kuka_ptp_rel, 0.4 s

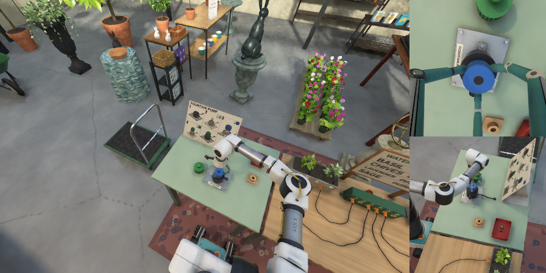R joints 84 5 -96 77 -95 82 -89, 474 138 97, 1 0 -100, 94 -33 0, 50, tips 0 -29 198, 28 16 199, -28 17 199. Torso joints 452. Base. Camera 27 28 1106, 54 25 -80, 43 -90 0

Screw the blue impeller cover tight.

PTP_REL {A1 -0.90, A2 0.17, A3 1.25, A4 -0.02, A5 -1.07, A6 0.69, A7 47.44}
GRIP(35.1)
